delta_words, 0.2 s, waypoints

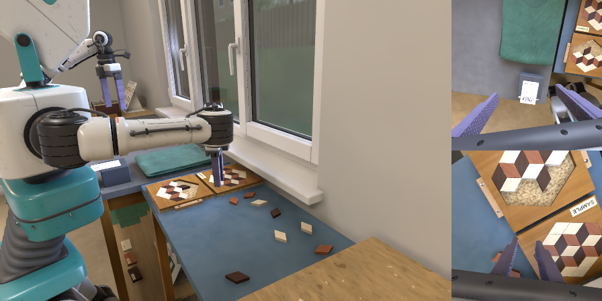R -55 452 973, -1 100 0, 18 0 98, 40. L -472 189 1204, 0 100 0, 69 0 -72, 128. Base. Camera 505, -2 33 94, 100 6 0

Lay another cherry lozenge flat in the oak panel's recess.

R right 46 down 2 near 15 ccw 7 L right 0 B500500500
